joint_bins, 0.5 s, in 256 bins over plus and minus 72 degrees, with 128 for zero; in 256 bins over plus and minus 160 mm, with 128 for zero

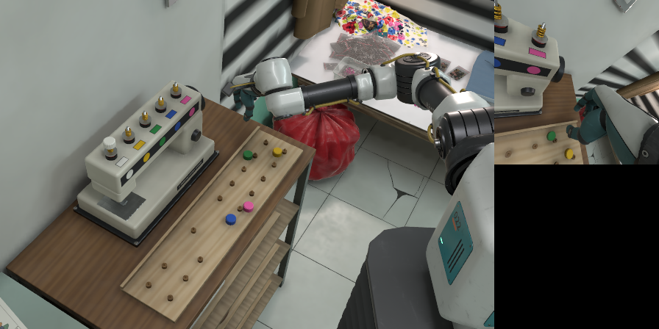R joints -14 68 101 28 -73 85, 379 -603 176, 0 0 -100, 42 -91 0, 19, tips 15 22 124, 15 70 125, 6 44 75, -10 40 66, -22 39 59. Torso joints 390. Base. Camera 439 494 1207, -5 -66 -75, -100 0 7

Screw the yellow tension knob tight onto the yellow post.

115 118 126 118 116 164 22 129 132 127 129 125 127 128 128 126 128 127 127 128 128 127 128 128 128 128
